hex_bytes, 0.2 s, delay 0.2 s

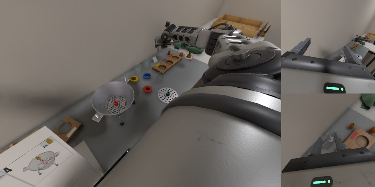R 143 382 755, -11 71 70, 99 0 16, 40. L -408 -46 -153, -7 8 99, 99 16 6, 110. Base. Head -46 52. Camera 514, 0 79 62, 100 0 0

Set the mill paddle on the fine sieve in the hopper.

7B87FD90680080B7FFA37800800800800800800000800800800800800
